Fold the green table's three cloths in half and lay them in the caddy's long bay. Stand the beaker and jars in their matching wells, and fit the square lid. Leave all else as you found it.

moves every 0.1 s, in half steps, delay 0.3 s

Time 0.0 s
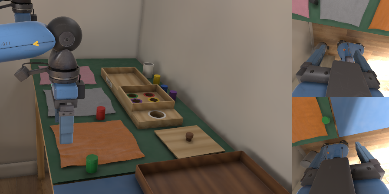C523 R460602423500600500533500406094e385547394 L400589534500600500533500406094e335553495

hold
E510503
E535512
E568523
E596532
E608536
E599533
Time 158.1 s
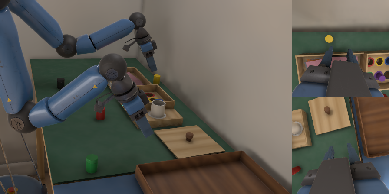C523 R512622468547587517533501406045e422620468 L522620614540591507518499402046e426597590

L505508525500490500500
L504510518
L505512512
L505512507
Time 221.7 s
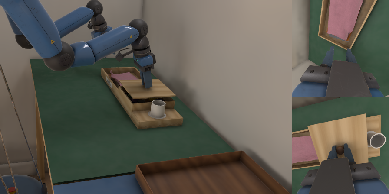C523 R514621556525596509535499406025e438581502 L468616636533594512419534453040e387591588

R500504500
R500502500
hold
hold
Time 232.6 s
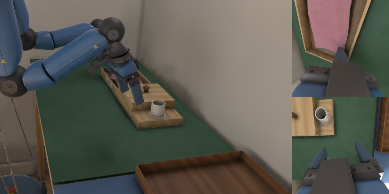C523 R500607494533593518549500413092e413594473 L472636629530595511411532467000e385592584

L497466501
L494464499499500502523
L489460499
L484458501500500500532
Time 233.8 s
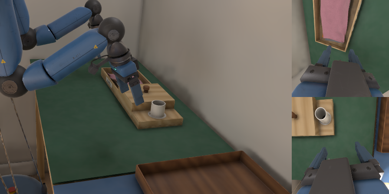C523 R500607494533593518549500413092e413594473 L464615629530595511412532464064e383592584

L459488506498490495500
L463490506498490495506
L469492504500492496500
L477494502499494497500
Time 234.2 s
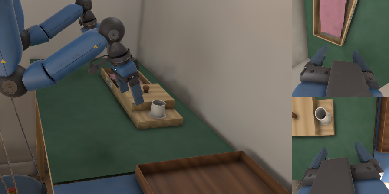C523 R500607494533593518549500413092e413594473 L454612630533593512416535458088e376593581

L488498501
L497500501
hold
hold
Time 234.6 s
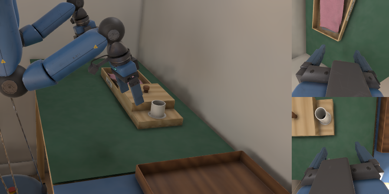C523 R500607494533593518549500413092e413594473 L448610631536593513420537453094e373594579

hold
hold
hold
hold
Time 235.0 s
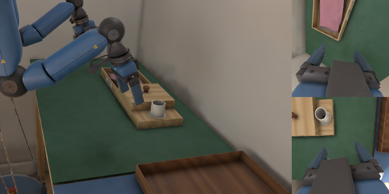C523 R500607494533593518549500413092e413594473 L448610631535593513420537453094e373594579

hold
hold
hold
hold
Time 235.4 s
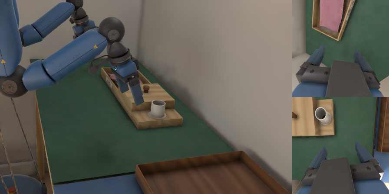C523 R500607494533593518549500413092e413594473 L448610631535593513420537453094e373594579

hold
hold
hold
hold
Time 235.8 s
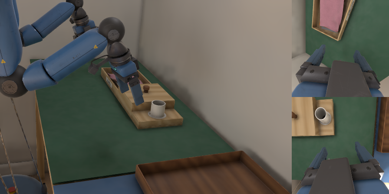C523 R500607494533593518549500413092e413594473 L448610631535593513420537453094e373594579

done
